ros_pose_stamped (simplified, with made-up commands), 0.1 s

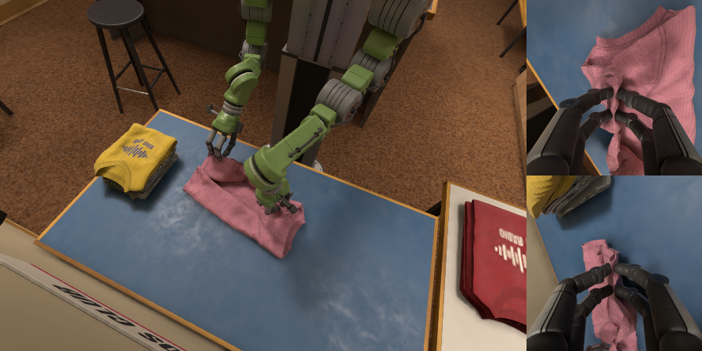R 427 -159 902, 54 -9 -83, -82 15 -55, 0, tips 18 -8 145, 18 7 144, -18 7 144, -18 -9 145. L 501 85 894, -23 11 -97, 87 -42 -25, 0, tips 19 9 144, 18 -7 144, -18 -8 145, -18 7 144. Base. Camera 861 155 1615, -50 -17 -85, -41 91 6
right_pose: {position: {x: 0.4266, y: -0.1592, z: 0.9022}, orientation: {x: -0.615, y: 0.734, z: -0.219, w: 0.186}}
right_gripper: {position: 0.0000}
right_thumb: {thumb_x: 0.0181, thumb_y: -0.0082, thumb_z: 0.1447}
right_index: {index_x: 0.0184, index_y: 0.0070, index_z: 0.1438}
right_middle: {middle_x: -0.0184, middle_y: 0.0071, middle_z: 0.1440}
right_ring: {ring_x: -0.0184, ring_y: -0.0087, ring_z: 0.1445}
left_pose: {position: {x: 0.5008, y: 0.0846, z: 0.8942}, orientation: {x: -0.841, y: -0.525, z: 0.067, w: 0.109}}
left_gripper: {position: 0.0003}
left_thumb: {thumb_x: 0.0189, thumb_y: 0.0090, thumb_z: 0.1445}
left_index: {index_x: 0.0184, index_y: -0.0073, index_z: 0.1441}
left_middle: {middle_x: -0.0184, middle_y: -0.0084, middle_z: 0.1447}
left_ring: {ring_x: -0.0184, ring_y: 0.0070, ring_z: 0.1443}
base: {forward: 0.0000, left: 0.0000, turn_left: 0.000}

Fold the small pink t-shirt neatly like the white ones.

right_pose: {position: {x: 0.4166, y: -0.1573, z: 0.8895}, orientation: {x: -0.618, y: 0.738, z: -0.206, w: 0.174}}
right_thumb: {thumb_x: 0.0186, thumb_y: 0.0138, thumb_z: 0.1325}
right_index: {index_x: 0.0184, index_y: -0.0229, index_z: 0.1248}
right_middle: {middle_x: -0.0184, middle_y: -0.0239, middle_z: 0.1240}
right_ring: {ring_x: -0.0184, ring_y: 0.0231, ring_z: 0.1244}
left_pose: {position: {x: 0.5124, y: 0.0824, z: 0.8806}, orientation: {x: -0.856, y: -0.486, z: 0.083, w: 0.155}}
left_thumb: {thumb_x: 0.0184, thumb_y: -0.0126, thumb_z: 0.1324}
left_index: {index_x: 0.0184, index_y: 0.0234, index_z: 0.1241}
left_middle: {middle_x: -0.0184, middle_y: 0.0236, middle_z: 0.1245}
left_ring: {ring_x: -0.0184, ring_y: -0.0244, ring_z: 0.1242}
base: {forward: -0.0002, left: -0.0001, turn_left: 0.000}
